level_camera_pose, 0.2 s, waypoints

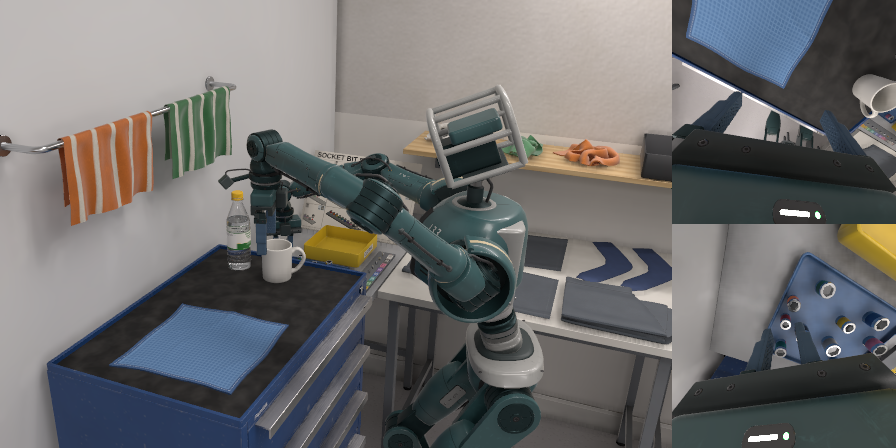R -150 905 1991, 0 100 0, 96 0 27, 31. L -139 588 1371, 0 100 0, 7 0 100, 110. Base. Camera 973, 1 37 93, 100 -2 0
R462726748500600500596500527031 L465647593500600500507500600110 B500500500

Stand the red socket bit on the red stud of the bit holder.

R463727748500600500596500528028
